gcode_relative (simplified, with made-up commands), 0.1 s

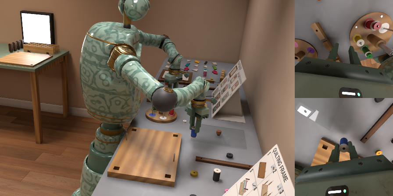R 414 -258 107, 1 -1 -100, 56 -83 1, 27. L 339 183 110, -1 1 -100, -72 -69 0, 33. Base. Camera 157 -1555 778, 2 93 -38, 100 0 6

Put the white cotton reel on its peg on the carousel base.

T1 G91 G1 X-6.4 Y15.9 Z13.8 A0.0 B-0.1 C2.6 S21.6
